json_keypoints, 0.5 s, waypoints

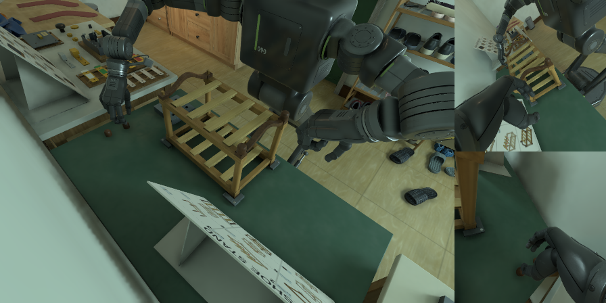R 483 -296 77, -1 1 -100, 81 58 0, 35, tips 15 22 124, 23 72 125, 6 72 125, -10 40 66, -22 39 59. L 318 306 274, -9 0 -100, 2 100 0, 36, tips 15 -21 124, 24 -72 126, 7 -72 125, -10 -40 66, -21 -39 60. Base. Camera 712 376 635, -51 -42 -75, -69 72 7
{"right": {"points": [484.5, -296.7, 197.2, 461.2, -311.9, 77.3, 505.8, -280.1, 77.1], "thumb": [15.3, 22.0, 124.0], "index": [23.5, 71.9, 125.0], "middle": [6.0, 71.5, 125.3], "ring": [-9.8, 40.5, 65.8], "little": [-21.6, 39.2, 59.3]}, "left": {"points": [328.7, 305.7, 393.1, 318.6, 333.8, 273.6, 317.7, 278.1, 273.6], "thumb": [14.9, -21.4, 124.3], "index": [23.8, -72.0, 125.8], "middle": [6.5, -72.4, 125.4], "ring": [-9.7, -40.3, 65.7], "little": [-21.0, -38.7, 59.8]}, "base": [0.0, 0.0, 0.000]}

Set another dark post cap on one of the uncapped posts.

{"right": {"points": [481.4, -327.7, 176.6, 457.0, -341.8, 56.8, 504.1, -313.8, 56.5], "thumb": [15.2, 22.0, 124.0], "index": [24.2, 72.1, 125.7], "middle": [6.0, 71.4, 125.3], "ring": [-9.8, 40.4, 65.9], "little": [-21.4, 38.7, 58.4]}, "left": {"points": [328.8, 305.7, 392.9, 318.7, 333.7, 273.4, 317.8, 278.3, 273.3], "thumb": [15.0, -21.6, 124.3], "middle": [6.5, -71.9, 125.3], "ring": [-9.7, -40.4, 65.7], "little": [-21.2, -39.1, 59.5]}, "base": [0.1, 0.0, 0.000]}
